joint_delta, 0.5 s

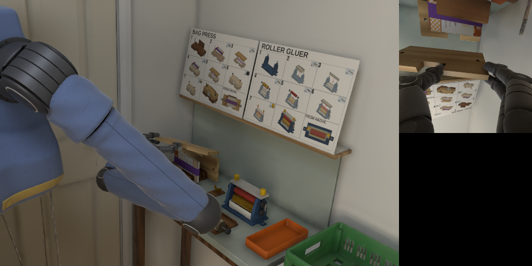R joints 40 29 -93 117 83 -42 -84, 746 -7 198, 99 11 -8, -11 99 -1, 86, tips 0 -57 177, 15 50 178, -15 53 178. Torso joints 804. Base. Camera -421 -1088 837, 74 57 -35, 63 -78 5

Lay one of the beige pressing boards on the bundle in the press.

R345388634415506675393485t500516499i500490499m500485499 B500500500
